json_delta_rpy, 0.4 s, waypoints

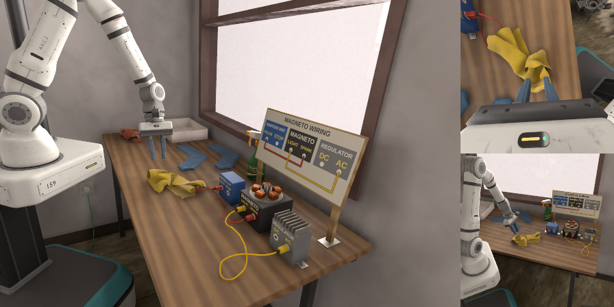R 382 209 101, 21 -25 -94, -76 -65 0, 26. Base. Camera 863 -562 449, -25 90 -35, 96 28 5

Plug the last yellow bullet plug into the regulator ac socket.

{"arm": {"position": {"x": 27.2, "y": -29.8, "z": 21.0}, "rotation": {"roll": -0.6, "pitch": -0.5, "yaw": 7.4}, "grip": 0.39}}
